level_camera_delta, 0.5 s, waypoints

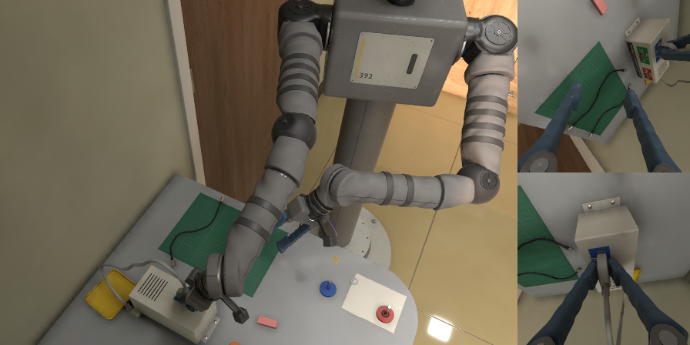R -153 1043 439, -39 90 20, -47 -1 -88, 13. L 39 1036 583, -63 76 -17, -74 -65 -18, 72. Camera 1154, 1 79 61, 100 -1 0

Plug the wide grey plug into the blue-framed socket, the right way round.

R498494498499500499487 L500500500
